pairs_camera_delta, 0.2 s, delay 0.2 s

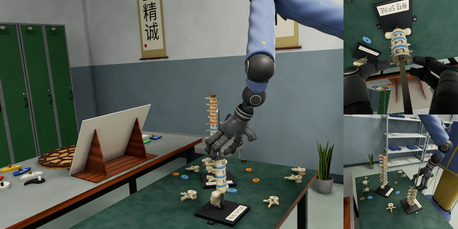R 176 149 1160, -36 80 47, -76 4 -65, 48, tips 0 -36 159, 15 36 163, -15 31 159. Base. Camera 596, -7 -98 -18

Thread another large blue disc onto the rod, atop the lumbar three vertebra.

position x=+59 y=-29 z=-30 rotation rx=-1.9 ry=+6.8 rz=-2.7 grip=+1 thumb thumb_x=+0 thumb_y=+0 thumb_z=+0 index index_x=+0 index_y=-1 index_z=-2 middle middle_x=+0 middle_y=+2 middle_z=+1
